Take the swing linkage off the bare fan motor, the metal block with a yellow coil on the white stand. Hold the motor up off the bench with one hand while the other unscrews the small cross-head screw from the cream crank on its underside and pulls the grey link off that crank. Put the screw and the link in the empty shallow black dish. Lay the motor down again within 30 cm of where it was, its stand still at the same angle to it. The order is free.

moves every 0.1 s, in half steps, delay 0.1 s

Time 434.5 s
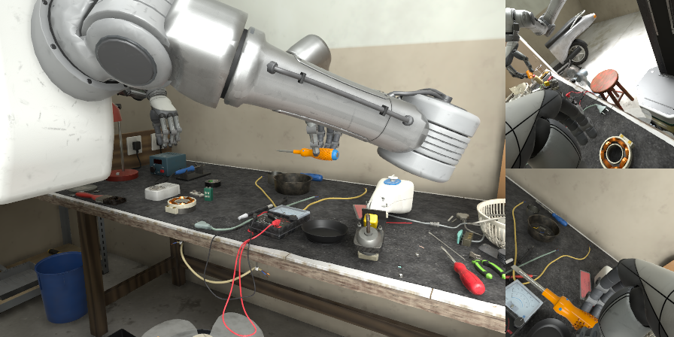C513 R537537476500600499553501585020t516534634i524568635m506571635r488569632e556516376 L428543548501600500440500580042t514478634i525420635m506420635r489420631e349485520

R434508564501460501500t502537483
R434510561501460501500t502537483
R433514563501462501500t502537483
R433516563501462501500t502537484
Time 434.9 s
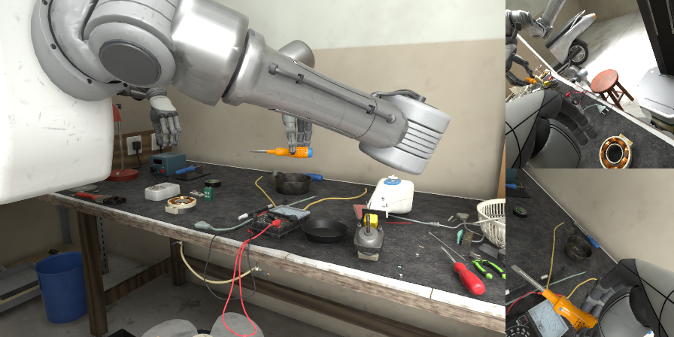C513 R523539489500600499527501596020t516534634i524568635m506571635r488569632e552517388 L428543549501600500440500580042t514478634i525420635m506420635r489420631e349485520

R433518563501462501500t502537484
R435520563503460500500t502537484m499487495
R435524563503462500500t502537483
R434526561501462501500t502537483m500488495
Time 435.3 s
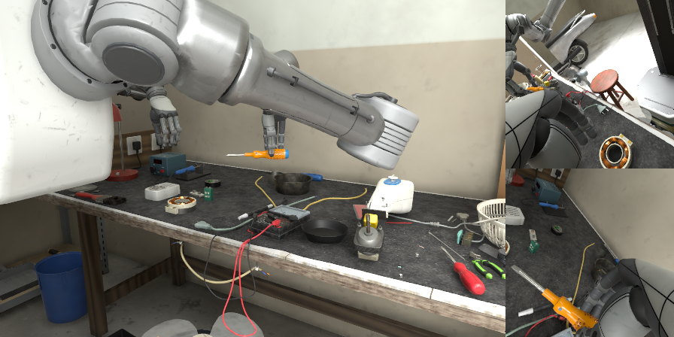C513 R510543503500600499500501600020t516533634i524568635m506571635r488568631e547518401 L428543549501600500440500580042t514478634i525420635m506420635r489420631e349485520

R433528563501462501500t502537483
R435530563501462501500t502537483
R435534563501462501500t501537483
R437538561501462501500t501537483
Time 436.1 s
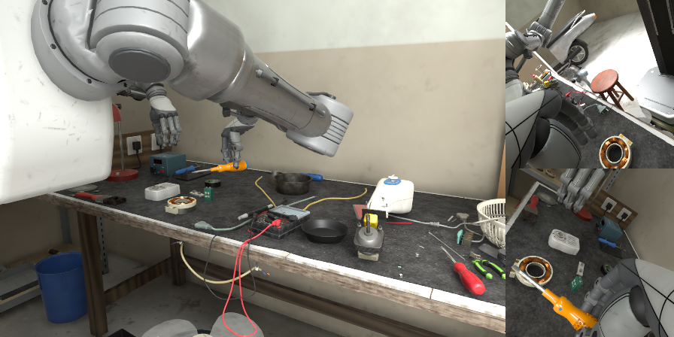C513 R483558529500600499448501585020t516533634i524568635m506570635r488568631e528517427 L428543549501600500440500580042t514478634i525420635m506420635r489420631e349485520

R484590515501490501500t501537483
R494600503t501537483e467538504
R501594496t501537483
R503580494t501537483
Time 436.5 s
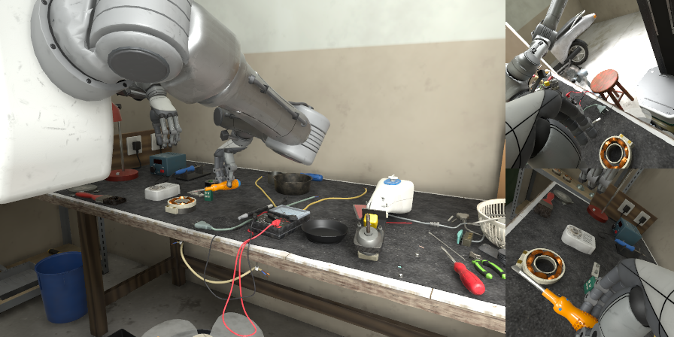C513 R478575534500600499440501580020t516533634i524568635m506570635r488568631e519523430 L428543549501600500440500580042t514478634i525420635m506420635r489420631e349485520

R503556494t501537483
R500536494t500537483
R503516497501500499500t500537483
R501508496t500537483
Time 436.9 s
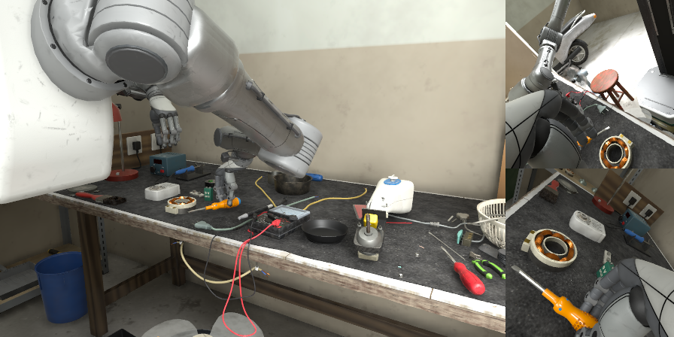C513 R478588533499600499441500580020t516533634i524568635m506570635r488568631e516528430 L428543549501600500440500580042t514478634i525420635m506420635r489420631e349485520

R500502497t500537483
Rt500537483
Rt500537483
Rt500537483
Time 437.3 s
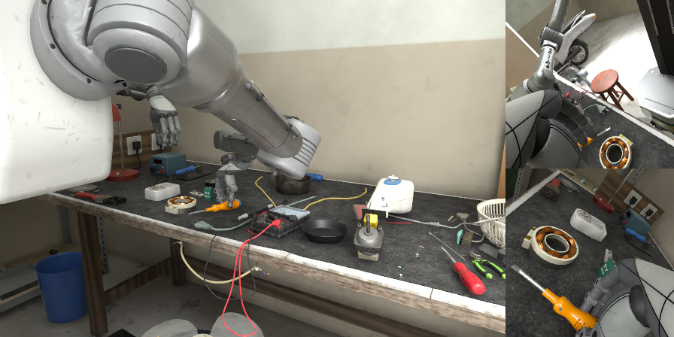C513 R478589533500600500440500580020t516533634i524568635m506570635r488568631e515529430 L428543548501600500440500580042t514478634i525420635m506420635r489420631e349485520

R500498497t500537483
Rt500537483
Rt500537483
Rt500537483
Rt499537483
Rt499537483
Rt499537483
Rt499537483m499487494
Rt500535486i498481493m499488495
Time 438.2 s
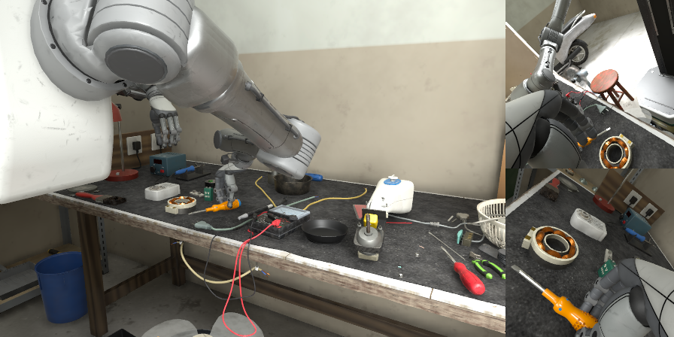C513 R478589533500600500441500580020t516533634i524568635m506570635r488568631e515529430 L428543549501600500440500580042t514478634i525420635m506420635r489420631e349485520

Rt499518494i500491497m500494498r500497499
Rt500500499i501500500m501500500r500501500
R500498497t500500499i500501500m501501500
Rt500500499i499501500m500501500r500501500
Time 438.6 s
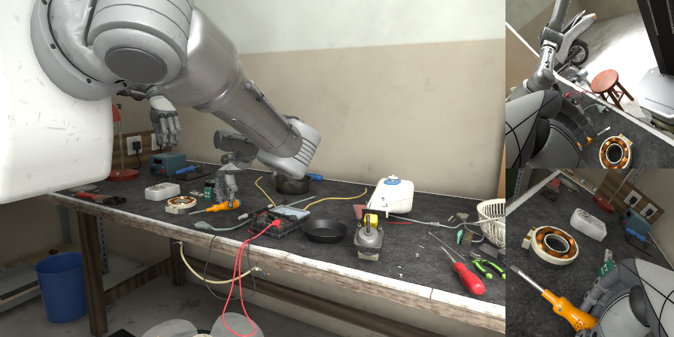C513 R478589533500600500441500580022t515532634i525568635m506571635r488569631e515529430 L428543549501600500440500580042t514478634i525420635m506420635r489420631e349485520

Rt500501500i499501500m500501500r500501500
Rt500499500i500501500m500502500r500502500
Rt499496500i500505500m500505500r500506500
Rt498491500i500510500m500508500r500508500
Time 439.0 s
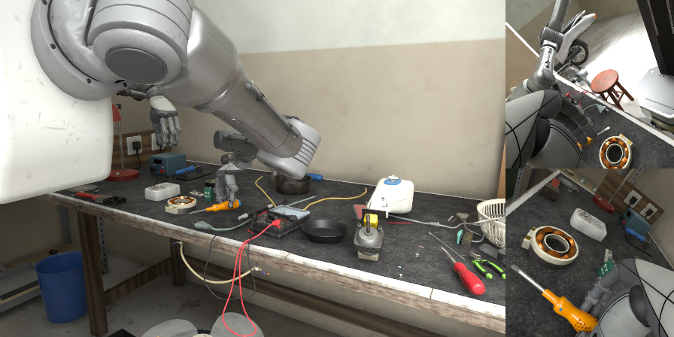C513 R478589533500600500441500580026t515530634i524570635m506573635r488571632e515529430 L428543549501600500440500580042t514478634i525420635m506420635r489420631e349485520

Ri500510500m500508500r500508500
Ri501505500m500504500
Rt500499500m500501500
Rm500498500
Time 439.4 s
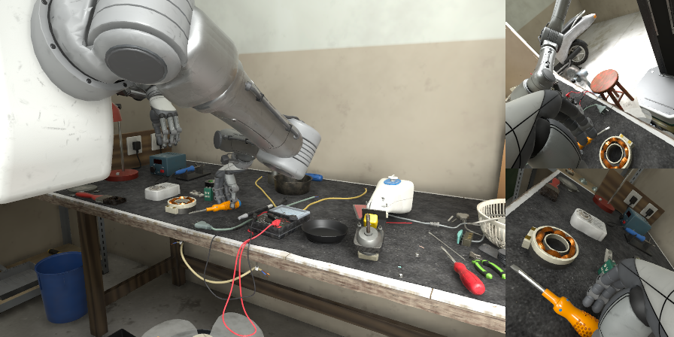C513 R478589533500600500441500580043t514522634i525580635m506581635r488580632e515529430 L428543549501600500440500580042t514478634i525420635m506420635r489420631e349485520

hold
Rm500499500
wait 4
R501498496
hold
hold
R500494497
R501480496
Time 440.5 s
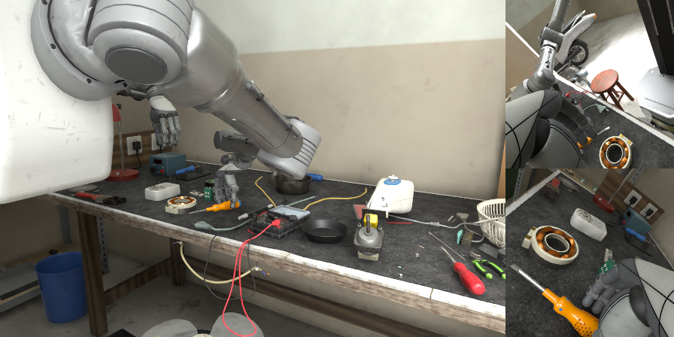C513 R478589533500600500441500580042t514522634i525580635m506580635r488580632e515529429 L428543549501600500440500580042t514478634i525420635m506420635r489420631e349485520

R501464496
R501454496
R500452497
R500468497
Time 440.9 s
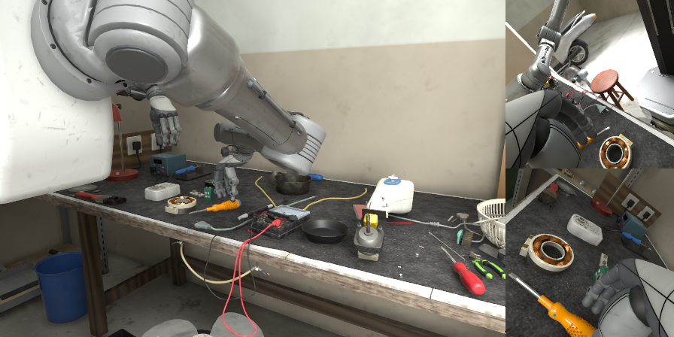C513 R479582533500600500441500580042t514522634i525580635m506580635r488580632e518527429 L428543549501600500440500580042t514478634i525420635m506420635r489420631e349485520

hold
R500498497
hold
R501496496t500498500i500502500m500502500r500502500
R506488492501504501500t499494500i500506500m500506500r500506500
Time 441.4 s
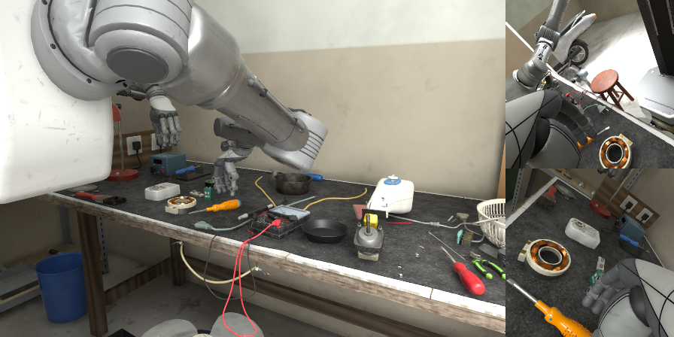C513 R478580533500600500441500580042t514522634i525580635m506580635r488580632e519525430 L428543549501600500440500580042t514478634i525420635m506420635r489420631e349485520

R512476486501510501500t499491500i500509500m500509500r500509500
R523456475501520501500t498489500i500510500m500510500r500511500
R532436466501528501500t498489500i500511500m500511500r500511500
R542422460503534503500t498489500i500511500m500511500r500511500
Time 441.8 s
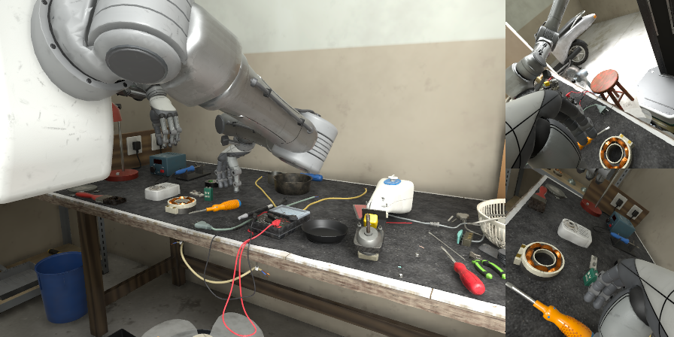C513 R482573530499600501449499586063t512512634i525590635m506590635r488591632e522525426 L428543549501600500440500580042t514478634i525420635m506420635r489420631e349485520

R544418457501538504500t499491500i500509500m500509500r500509500
R546420455501538504500
R544424457503538503500
R543436455503540503500
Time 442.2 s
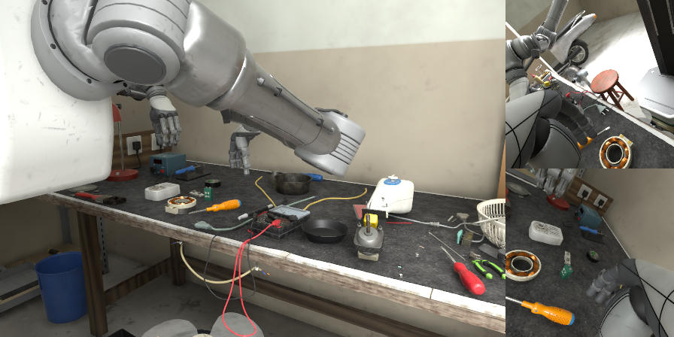C513 R491557522497600503473496596083t511501634i525601636m507601635r488602632e532525417 L428543549501600500440500580042t514478634i525420635m506420635r489420631e349485520

R544446454501540504500
R546456455501540504500
R546462455503538503500
R544466454503538503500
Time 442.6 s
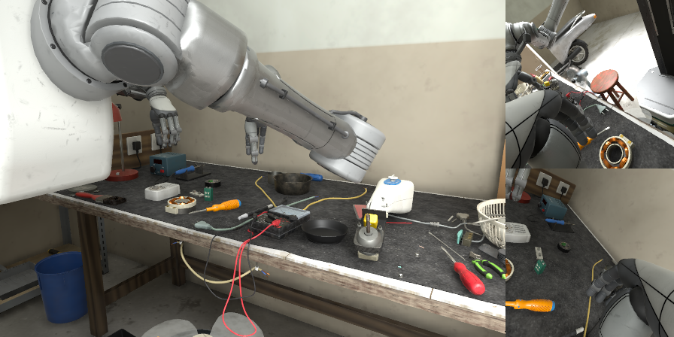C513 R500547513496600507502493600084t510501634i525601636m507601635r488602632e538525409 L428543549501600500440500580042t514478634i525420635m506420635r489420631e349485520

R544468454501540504500
R543470455500540503500e516496476
R546472455500538503500
R546474455501538501500
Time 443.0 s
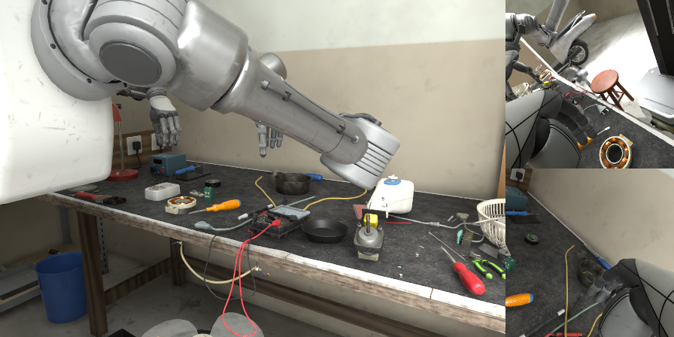C513 R509540504495599510529492595084t510501634i525601636m507601635r488602632e542526402 L428543549501600500440500580042t514478634i525420635m506420635r489420631e349485520

R546476455503540503500
R543478455501540504500
R543480455500540503500
R543482455500538503500
